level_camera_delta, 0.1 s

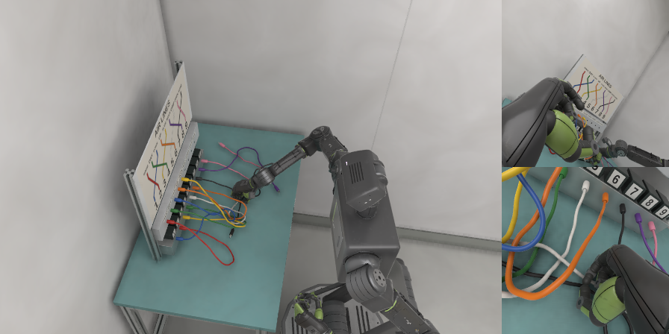R -74 1747 1249, -4 99 -11, -92 0 40, 0, tips 17 38 107, 19 53 108, 7 43 69, -10 40 61, -21 39 55. L 162 1496 694, -8 -9 99, 87 49 11, 17, tips 17 -25 106, 17 -69 108, 6 -44 75, -10 -40 66, -21 -39 59. Base. Camera 1746, -1 77 64, 100 2 0

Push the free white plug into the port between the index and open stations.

R501503500500500499500t501506497i502494497m500500497r500500497l500500498 L500500500500500500501t500500500i500500500m500500500l500500499 B500500500
